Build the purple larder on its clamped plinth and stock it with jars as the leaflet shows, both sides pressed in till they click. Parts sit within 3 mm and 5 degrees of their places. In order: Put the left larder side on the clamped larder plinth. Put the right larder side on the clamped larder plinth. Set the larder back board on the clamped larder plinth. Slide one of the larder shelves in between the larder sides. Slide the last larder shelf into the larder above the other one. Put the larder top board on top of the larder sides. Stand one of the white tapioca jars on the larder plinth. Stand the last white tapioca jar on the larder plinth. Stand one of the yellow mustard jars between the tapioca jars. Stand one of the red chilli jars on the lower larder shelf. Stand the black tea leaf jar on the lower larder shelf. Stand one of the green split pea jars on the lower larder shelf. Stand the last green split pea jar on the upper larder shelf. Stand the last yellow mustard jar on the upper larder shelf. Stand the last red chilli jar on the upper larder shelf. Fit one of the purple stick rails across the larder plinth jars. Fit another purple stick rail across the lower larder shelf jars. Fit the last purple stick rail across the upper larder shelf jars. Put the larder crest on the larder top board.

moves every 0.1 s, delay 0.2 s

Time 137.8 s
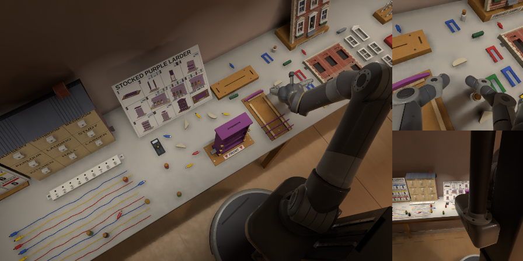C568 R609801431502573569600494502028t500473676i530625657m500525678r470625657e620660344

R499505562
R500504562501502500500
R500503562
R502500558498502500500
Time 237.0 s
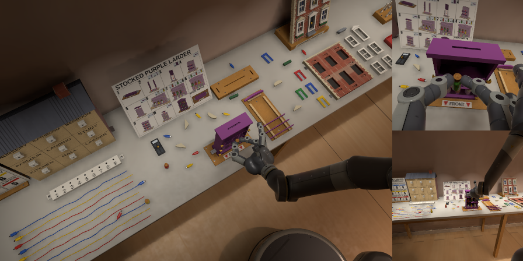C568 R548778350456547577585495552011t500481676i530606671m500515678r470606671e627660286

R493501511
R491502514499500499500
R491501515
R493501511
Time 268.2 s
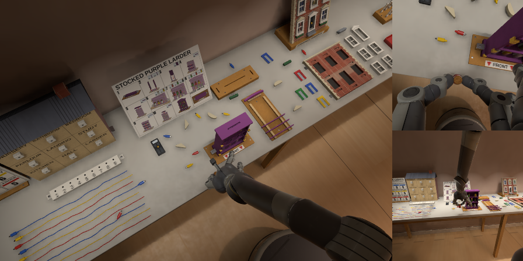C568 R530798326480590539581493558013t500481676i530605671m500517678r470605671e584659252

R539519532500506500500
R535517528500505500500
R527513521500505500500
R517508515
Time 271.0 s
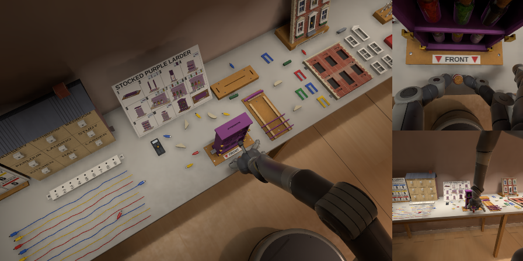C568 R554816345485590541588493546023t500476676i530606670m500522678r470606670e587670269

Ri500507494r500507494
R501500500502500501500i500505497
R501501499504500502500
R500501498507500504500
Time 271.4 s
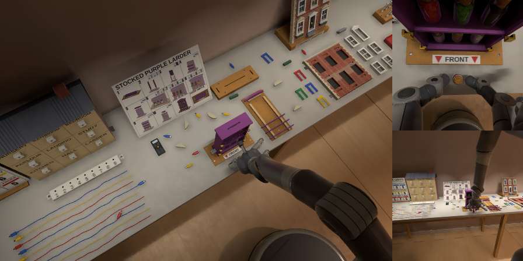C568 R554816345485590541588493546028t500473676i530622659m500524678r470622660e587670269

R500501498510500506500r500501499e475509477
R501502497512499507500
R501502497514499508500e468520472
R502501499515499508500
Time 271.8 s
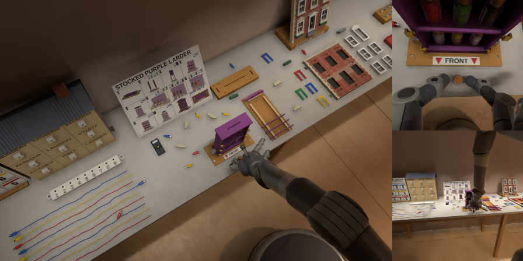C568 R555816345479583552589494546028t500473676i530624657m500525678r470624657e577673261

R502501498515499508500
R502502498515500509500e475531482
R502502499515500509500
R501502499514499507500
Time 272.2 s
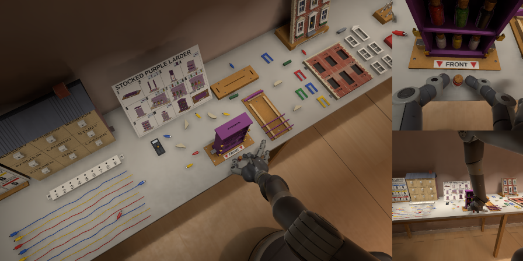C568 R555816344470569565588495547028t500473676i530624657m500525678r470625657e568680254

R502502499511499505500
R501501498508500504500
R500501499506500503500
R500501499503500502500
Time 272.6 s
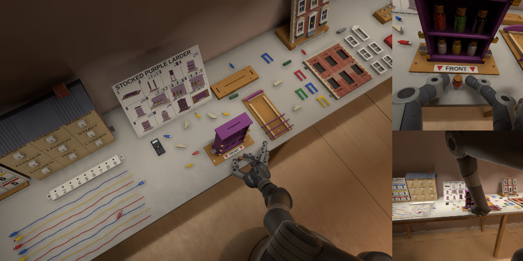C568 R555817344463552576588495547028t500473676i530624657m500525678r470625657e561692250

hold
hold
Rt500504500m500496500
Rt500511500m500489500
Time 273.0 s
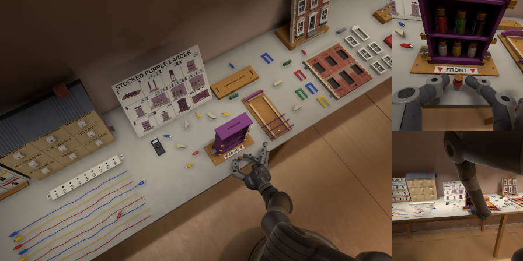C568 R555817344461547579588495546028t500473676i530624657m500525678r470625657e560696250

Rt500503499i500498501m500496499r500498502
Rt500503500i500501500m500498500r500500501
Rt500501500m500499500
Rt500504499i500499501m500494499r500498502
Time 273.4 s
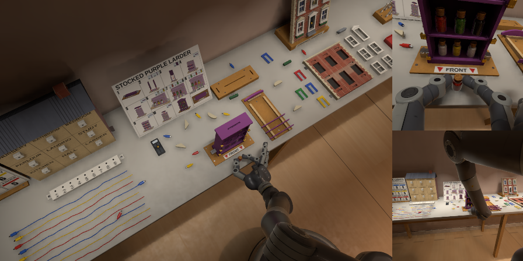C568 R555817344461547579588495546015t500479676i530623658m500518678r470624657e560696250

Rt500503500i500501500m500497500r500499500
Rt500501500m500499500r500501499
Rt500503499i500497503m500496498r500499500
Ri500493506m500495498r500498502
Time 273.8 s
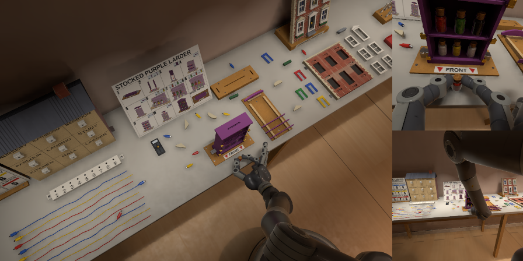C568 R555817344461547579588495546013t500480676i530624657m500517678r470622660e560696250

Rt500504499i500493506m500494498r500496503
Ri500492506r500497503
R500499500i500492506m500495499r500497502
R500494501i500493505
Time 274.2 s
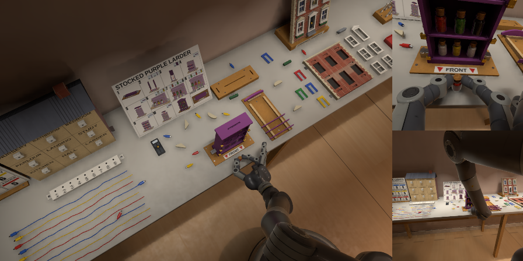C568 R555817344461547579588495546012t500481676i530619662m500516677r470616664e560696250

R500487501i500493505r500499501
R501481500r500496503e503484493
R500478499
R499481499i500498501r500499501
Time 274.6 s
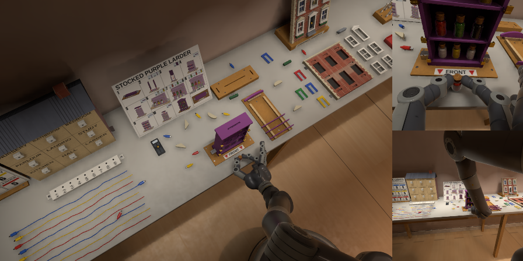C568 R555813344461547579589495546012t500481676i530610668m500516678r470615666e561691249

R500486500
R500493501
Ri500498501r500501499
R500500500
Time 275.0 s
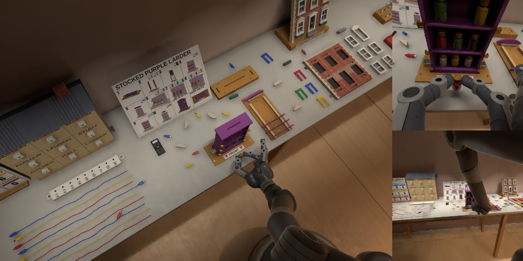C568 R555805344461547579588495546012t500481676i530607670m500516678r470613667e563685247

hold
R500498500r500499501
R499492502r500497502
R497483505
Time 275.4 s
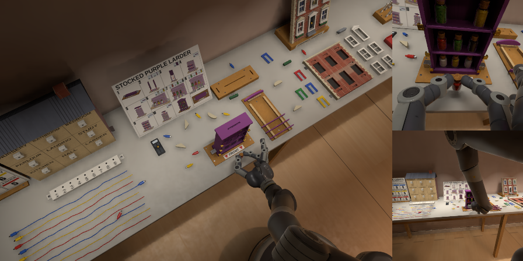C568 R555805344461547579588495546012t500481676i530606671m500516678r470613666e563685247

R495470509r500500499e511475493
R494460512r500499500e516467491
R493457512r500498501e520464491
R493459512499500500500r500495503e520467492
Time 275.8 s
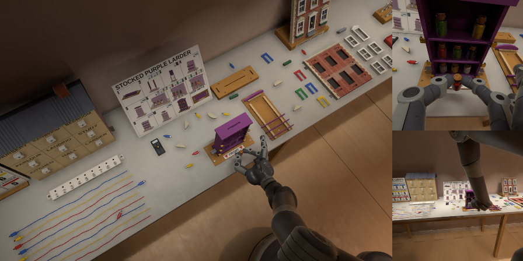C568 R554798346461547579589495546012t500481676i530606671m500516678r470610668e565679245

R494468509e516476493
R496480506e511485496
R499491503e505493498
R500497502e501498499
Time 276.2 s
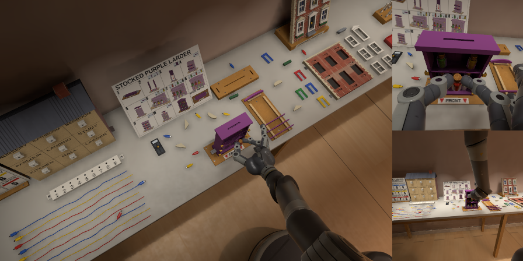C568 R551780351461548579588495546012t500481676i530606671m500516678r470606670e575664242

hold
hold
R497500505
R493501511
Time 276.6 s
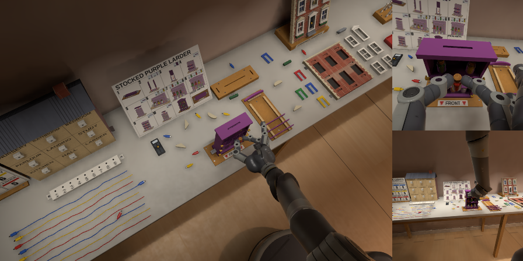C568 R551778352461548579588495546012t500481676i530606671m500516678r470606670e575663241

R491501514
R491501514
R493501511
R496502508499500499500
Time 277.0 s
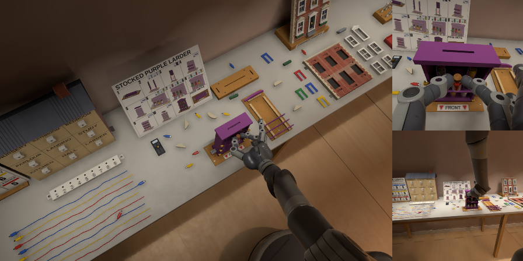C568 R548779356461548579588495546012t500481676i530606671m500516678r470606670e574665244

hold
R500500501500500500500
hold
hold
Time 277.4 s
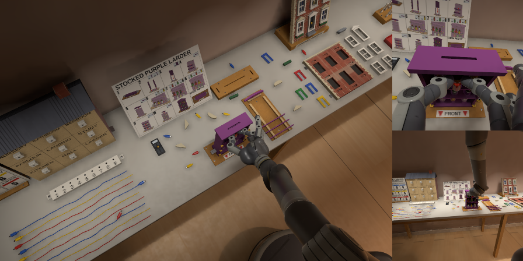C568 R546779360462549578588495546012t500481676i530606671m500516678r470606671e574666246

Rt500503499m500496499
R500501499t500501500m500499500
Rt500499500m500501500
R501500499t500498500m500502500
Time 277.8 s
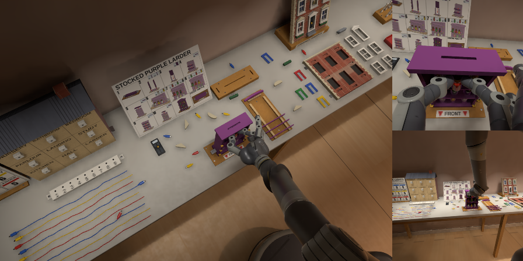C568 R546779359462549578588495546012t500481676i530606671m500516678r470606671e574667246

R502500498t500496500m500503500
R502500496
R504500492t500498500i500505497m500502500r500505497
R506500489i500512492r500512492
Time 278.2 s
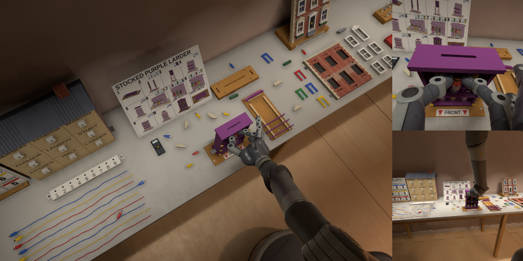C568 R547780359462549578588495546017t500479676i530606671m500519678r470606671e574667246

R507500489i500515490r500514490
R506500491i500513490r500512491
R504500495i500508493r500508493
Ri500505496r500505496
